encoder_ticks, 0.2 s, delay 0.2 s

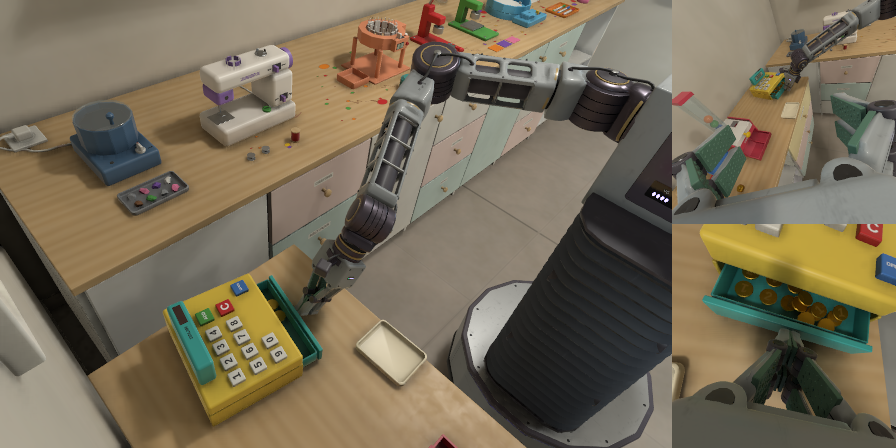R joints 88 64 -105 92 -118 49 52, 700 -431 35, 53 -9 -84, -18 -98 0, 0. L joints 43 47 -14 136 -93 74 2, 457 81 383, 39 -79 -47, -90 -44 -1, 112. Torso joints 188. Camera 1072 -66 818, -53 -45 -72, -71 70 8
3051,2779,850,3094,707,2607,2635,0,2532,2580,1884,3590,991,2894,2076,112,188

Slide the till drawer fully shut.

3039,2721,866,2995,747,2592,2584,0,2531,2580,1885,3591,991,2894,2075,112,188
